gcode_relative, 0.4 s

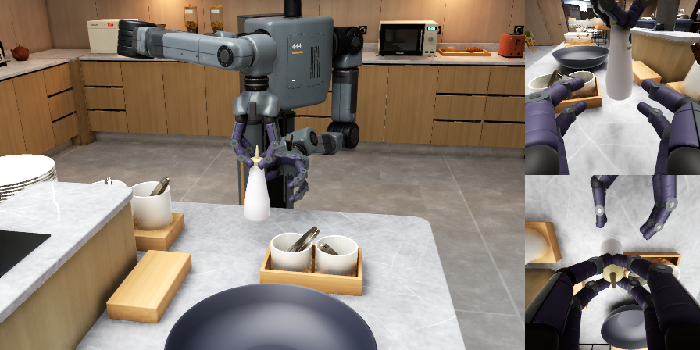R 486 -450 253, 0 -1 -100, 69 72 -1, 0, tips 23 -7 174, 22 9 173, -22 15 177, -22 -13 174. L 455 -376 143, 52 -82 -22, -85 -53 0, 92, tips 22 56 176, 22 -55 176, -22 -55 176, -22 55 176. Camera 1478 -1106 666, -77 52 -36, 57 82 -2

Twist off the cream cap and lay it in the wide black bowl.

T1 G91 G1 X-5.7 Y24.3 Z0.1 A0.0 B0.0 C-7.5 S0.0
T2 G91 G1 X18.8 Y-31.5 Z-8.9 A0.1 B0.2 C0.0 S92.3
